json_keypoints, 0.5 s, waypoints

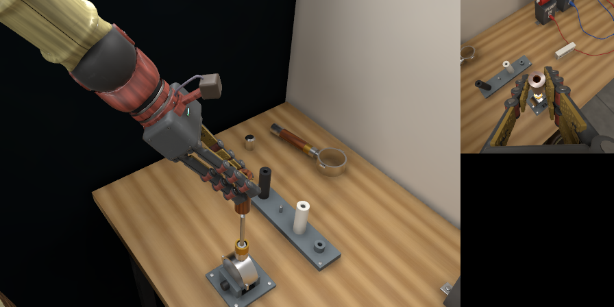R 512 -200 286, 38 -50 -78, -80 -61 0, 25. Base. Camera 117 -488 805, 57 45 -69, 62 -78 0
{"arm": {"points": [466.3, -139.7, 379.4, 529.8, -186.5, 286.2, 494.0, -213.7, 286.3]}, "base": [0.0, 0.0, 0.000]}

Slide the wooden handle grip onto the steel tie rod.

{"arm": {"points": [466.8, -140.3, 334.2, 528.5, -188.6, 241.1, 496.7, -212.8, 241.2]}, "base": [0.1, 0.0, 0.000]}
